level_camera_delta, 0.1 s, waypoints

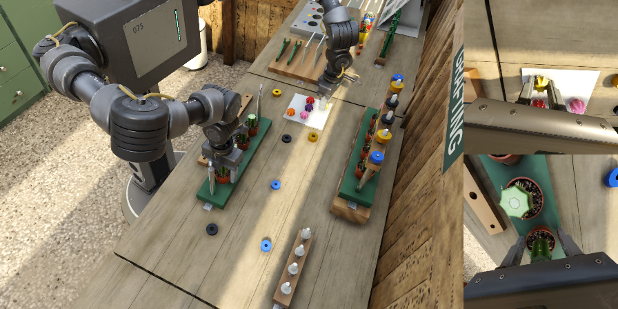R -30 797 568, 0 100 1, 86 0 -52, 64. L 347 825 902, 0 100 0, -59 0 -81, 27. Camera 847, 0 78 63, 100 0 0

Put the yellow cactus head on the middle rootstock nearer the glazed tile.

R500499500499501500500 L500499500500500501498
